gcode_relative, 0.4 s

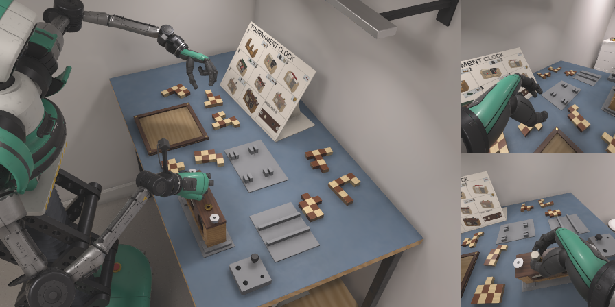R 466 2 153, 1 68 -73, 99 -9 -7, 15, tips 15 30 124, 23 61 125, 6 60 125, -10 43 56, -22 41 51. L 488 409 207, 16 -61 -78, -96 7 -26, 41, tips 14 -19 125, 24 -75 126, 6 -74 125, -10 -40 66, -21 -39 59. Base. Camera 520 -858 1096, 4 71 -70, 100 -5 0

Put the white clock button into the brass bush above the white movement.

T1 G91 G1 X0.0 Y-0.1 Z-4.0 A0.0 B0.0 C0.0 S0.4
T1 M100 (thumb) -0.5 -3.2 0.9
T1 M100 (index) 0.7 2.1 0.9
T1 M100 (middle) 0.1 1.4 0.5
T2 G91 G1 X0.0 Y0.0 Z0.0 A0.0 B0.0 C0.0 S41.0
